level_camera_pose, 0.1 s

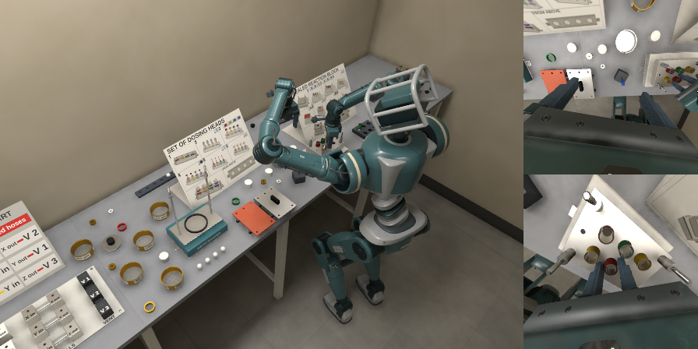R 328 1175 1388, 0 100 0, -5 0 100, 26. L 92 984 1260, 1 100 1, 89 -1 46, 110. Base. Camera 2094, 0 71 71, 100 0 0
R582794597500600500495500600026 L523746565501600501589499546110 B500500500

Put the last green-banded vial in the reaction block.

R583788597
